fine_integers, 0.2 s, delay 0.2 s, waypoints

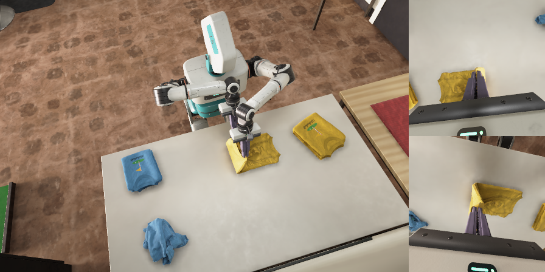R 385 -15 200, 33 -4 -94, 0 100 -4, 3. L 530 -15 200, 28 -4 -96, 0 -100 5, 4. Base. Camera 1004 -283 1344, -48 9 -87, 29 95 -7
38480,-1467,19951,-169,28098,-611,311,52956,-1492,20000,30641,109,4430,353,0,0,0

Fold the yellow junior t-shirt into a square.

38220,-4003,19951,818,28111,-832,250,52879,-5132,20000,30497,-979,4466,278,-1,-2,613
